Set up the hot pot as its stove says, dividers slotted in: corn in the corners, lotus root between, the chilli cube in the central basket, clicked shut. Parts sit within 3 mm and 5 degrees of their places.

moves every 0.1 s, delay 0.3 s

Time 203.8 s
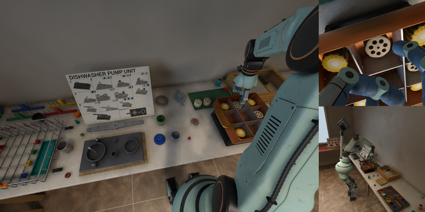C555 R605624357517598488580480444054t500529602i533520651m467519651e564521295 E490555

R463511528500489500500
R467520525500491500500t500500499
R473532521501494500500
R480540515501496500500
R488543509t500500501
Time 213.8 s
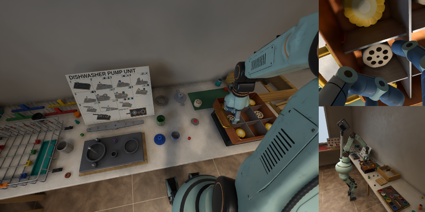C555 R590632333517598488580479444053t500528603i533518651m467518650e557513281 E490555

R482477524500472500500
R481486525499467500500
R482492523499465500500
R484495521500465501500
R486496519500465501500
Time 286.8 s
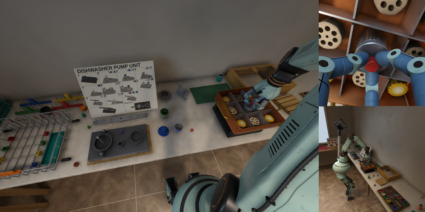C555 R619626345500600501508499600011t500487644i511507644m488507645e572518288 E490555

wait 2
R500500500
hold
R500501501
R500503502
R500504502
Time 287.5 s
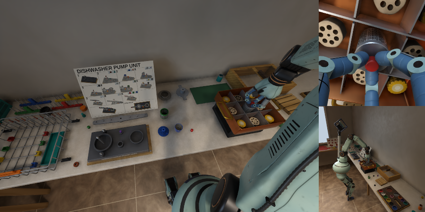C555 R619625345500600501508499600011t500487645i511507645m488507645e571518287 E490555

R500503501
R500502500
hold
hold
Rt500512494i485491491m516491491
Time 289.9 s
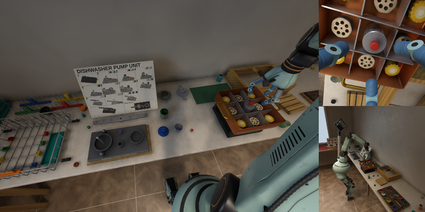C555 R616605343500600501508499600065t500459646i535520646m465520646e565513278 E490555

R496492494
hold
R500500500
hold
R500501501t500505500i495497500m505497500
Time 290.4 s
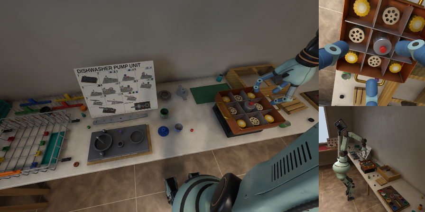C555 R610593334500600501508499600066t500459646i535520646m465520646e557508268 E490555

R503508505t500511500i490494500m510494500
R506516510499499500500t500511500i490494500m510494500
R509525515499498500500t500511500i490494500m510495500
R512531519500497500500t500506499i492495498m508496498
R512532519500496500500t500503500i497498500m503498500
R511530518500496500500t500507498i491495497m509495497
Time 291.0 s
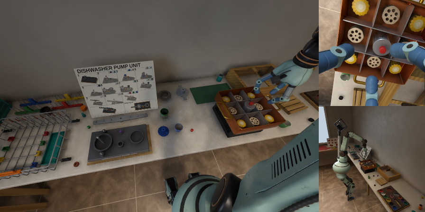C555 R612596336500600500508500600048t500468646i528516647m472516646e559509271 E490555

R509523514t500515494i482490491m518489491
R506515509500499500500t500502499i496498499m503498499
R503507504t500495502i506504503m493504503
Rt500491504
R500500500
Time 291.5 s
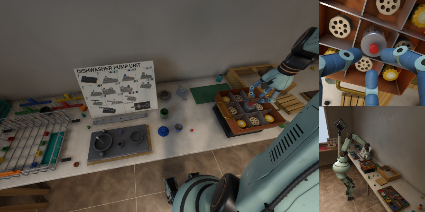C555 R617612345500600499502501600021t500480644i515509643m485509643e568515283 E490555

Ri503502501
R500502500
R500510500
R501518501501499499500
R501520502
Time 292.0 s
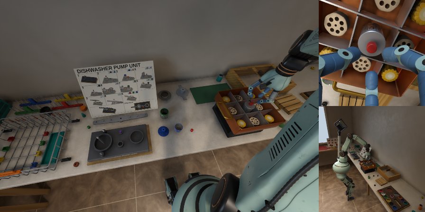C555 R618614346500600499501501600033t500475646i521512646m479512646e569516285 E490555

R500519501
R500516500
R500511500
R500506500
hold
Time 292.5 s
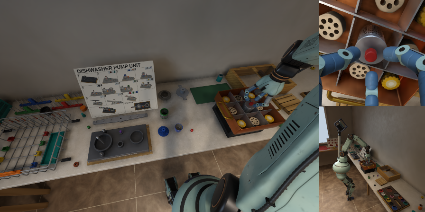C555 R619623347500600500500500600034t500475646i521513646m478512646e571518287 E490555

hold
hold
Rt500511500i490494500m510495500
hold
Rt500508500i493496500m507496500
Rt500506497i492495496m508495496
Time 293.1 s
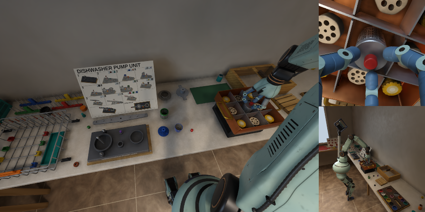C555 R619626347501600500500500600034t500475646i521513646m478512646e572519288 E490555

Rt500512493i483490489m516490489
Rt500519489i476486482m524486483
Rt500520488i474485480m525486481
Rt500521487i474484479m526485480
hold
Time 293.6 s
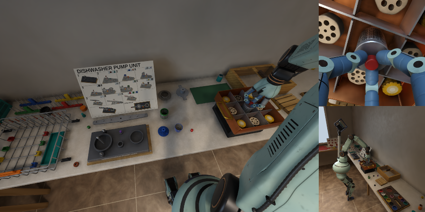C555 R619626347501600500500500600013t500485645i512507646m487507645e572519288 E490555

Rt500521487i473484479
Rm526486480
R500499500
R500497500
R500496500
hold
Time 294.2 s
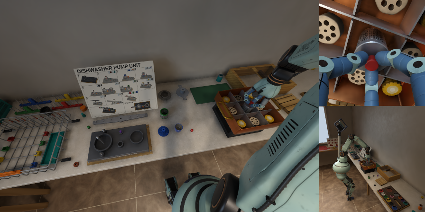C555 R619626347501600500500500600011t500486645i511507645m488507645e572519288 E490555

hold
hold
R500502499
R500503498
R500503498
R500502500
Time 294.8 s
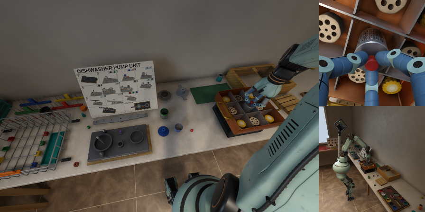C555 R619625347501600500500500600011t500486645i511507645m488507644e571518288 E490555

R500502500
hold
R500500500
hold
Rt500516491i479487485m521489486
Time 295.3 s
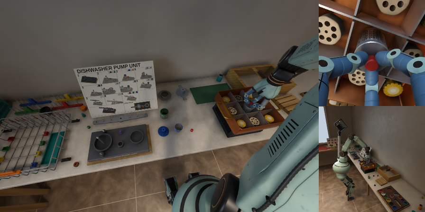C555 R619626346501600500500500600011t500486645i511507645m488507644e572519288 E490555

Rt500506497i492495496m508496496
Rt500499500i501500500m499500500
Rt500497500i503502500m497501500
Rt500497500m497501500
hold
Rm499501500
Rt500499500i503501500m499501500
Rt500497501i503502501m498502501
Rt500497501i503502501m497502501
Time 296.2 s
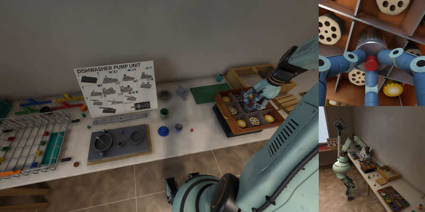C555 R619626346501600500500500600020t500482645i515509645m484509645e572519288 E490555

Rt500497501i503501501
Rt500498501m498501501
hold
R500499500t500493501i506504501m494504501
R500492500t500481500i516510500m482511500
R500483500t500482500i516509500m483510500
R500472499m488507500
R499465498
R495459492
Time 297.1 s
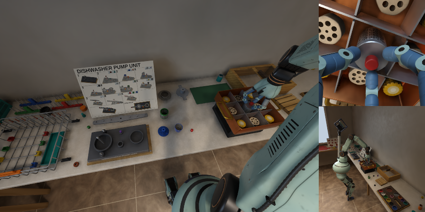C555 R619625346501600500500500600040t500472647i524514647m476514647e571518288 E490555

R490457485
R486459479
R485467476
R487476480
R491484487
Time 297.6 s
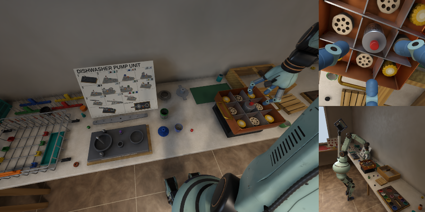C555 R616605343501600501500499600066t500459647i535520646m464521647e565513279 E490555

R496492494
R499498498
hold
hold
hold
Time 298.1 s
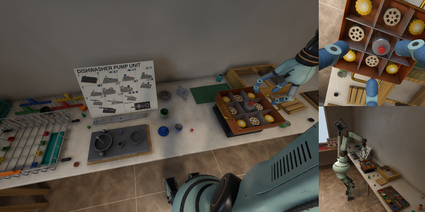C555 R611593334501600501500499600066t500459647i535520646m464521647e557509268 E490555

hold
hold
hold
hold
hold
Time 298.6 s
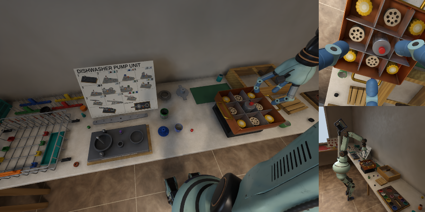C555 R611593334501600500500500600066t500459647i535520646m464521647e557509269 E490555

hold
hold
hold
hold
hold
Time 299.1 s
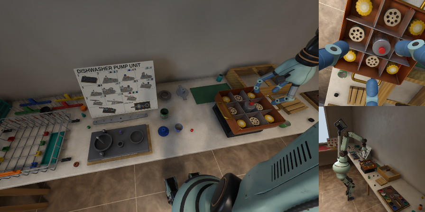C555 R611593334501600500500500600066t500459647i535520646m464521647e557509269 E490555

done
